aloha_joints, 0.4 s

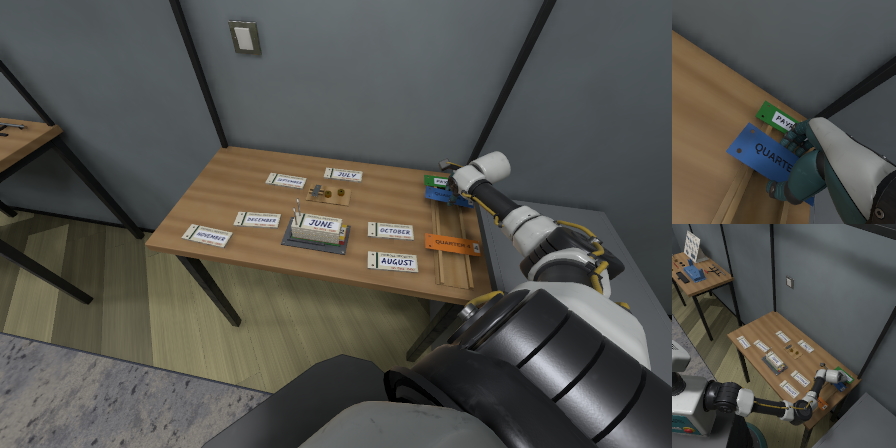R joints 0 62 66 46 -44 37, 381 -726 48, 5 5 -100, 67 -74 0, 53, tips 15 13 125, 21 81 125, 4 81 126, -13 80 122, -28 77 109. Torso joints 360. Base. Head -34 49. Camera 69 -51 662, 52 -37 -77, -56 -83 1
[0.004, 1.089, 1.157, 0.810, -0.770, 0.646, 0.55, 0.015, 0.013, 0.125, 0.021, 0.081, 0.125, 0.004, 0.081, 0.126, -0.013, 0.080, 0.122, -0.028, 0.077, 0.109, 0.360, 0.000, 0.000, 0.000, -0.598, 0.849]

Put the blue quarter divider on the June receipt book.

[-0.230, 1.241, 1.488, 0.726, -0.826, 1.035, 0.40, 0.015, 0.017, 0.125, 0.021, 0.079, 0.126, 0.004, 0.079, 0.126, -0.013, 0.080, 0.122, -0.028, 0.077, 0.109, 0.360, 0.000, 0.000, 0.000, -0.597, 0.849]
